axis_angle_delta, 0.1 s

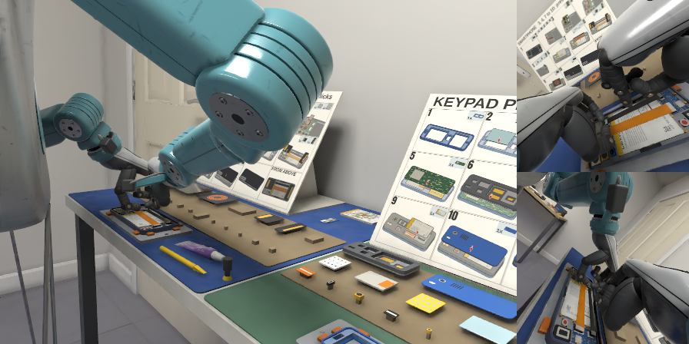R 350 31 36, 13 46 -88, 22 85 48, 0, tips 21 44 80, 17 48 124, 6 44 74. L 345 93 7, 3 -10 -99, -97 -24 -1, 3, tips 18 -33 106, 19 -59 108, 7 -44 67. Base. Camera 24 -680 252, 61 77 -19, 78 -62 4

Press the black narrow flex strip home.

right position: 0.0 0.1 -1.0; rotation: 0.89 -0.09 0.44 0.3; thumb: 0.0 0.0 0.0; index: 0.0 0.0 0.0; middle: 0.0 0.0 0.0
left position: 0.0 0.0 0.0; gripper: 0.4; thumb: 0.0 0.0 0.0; index: 0.0 -0.1 0.0; middle: 0.0 0.0 0.0
base: 0.0 0.0 0.0
